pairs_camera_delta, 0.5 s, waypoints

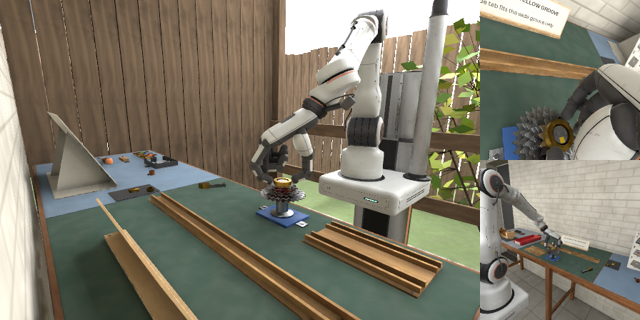R 108 61 681, 3 97 24, -100 2 1, 27, tips 23 33 154, 24 101 156, 9 62 106, -14 57 93, -30 55 84. Base. Camera 302, -2 -97 -22

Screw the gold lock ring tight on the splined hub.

position x=+0 y=+0 z=+0 rotation rx=-1.4 ry=-18.0 rz=-4.0 grip=-6 thumb thumb_x=+0 thumb_y=+3 thumb_z=+0 index index_x=+0 index_y=-5 index_z=+0 middle middle_x=+0 middle_y=+0 middle_z=+0 ring ring_x=+0 ring_y=+0 ring_z=+0 little little_x=+0 little_y=+0 little_z=+0 | base forward=+0 left=+0 turn_left=+0.0
